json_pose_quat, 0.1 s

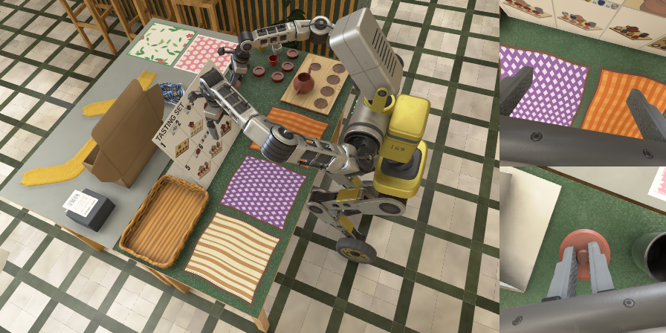R 654 -82 83, 32 21 -93, 55 -84 0, 15. L 520 238 220, 0 0 -100, 0 -100 0, 110. Base. Camera 34 868 1186, 29 -44 -85, -91 -40 -10
{"right": {"position": [0.654, -0.082, 0.083], "rotation": [0.054, -0.941, -0.279, -0.186], "gripper": 0.015}, "left": {"position": [0.520, 0.238, 0.220], "rotation": [0.000, 1.000, 0.000, 0.000], "gripper": 0.110}, "base": [0.000, 0.000, 0.000]}

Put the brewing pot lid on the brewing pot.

{"right": {"position": [0.638, -0.090, 0.101], "rotation": [0.055, -0.940, -0.280, -0.184], "gripper": 0.010}}
